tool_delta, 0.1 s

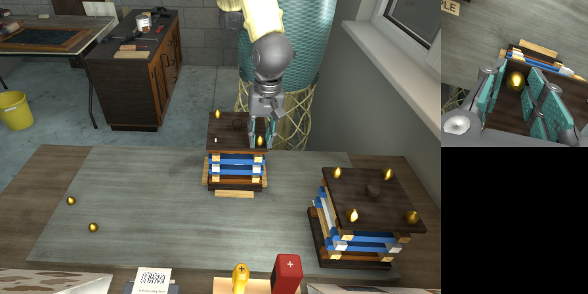R 109 471 565, 0 100 0, -100 0 0, 33. Base. Camera 1514, 0 67 74, 100 0 0

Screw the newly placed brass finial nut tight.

R500502500500500501500 B500500500
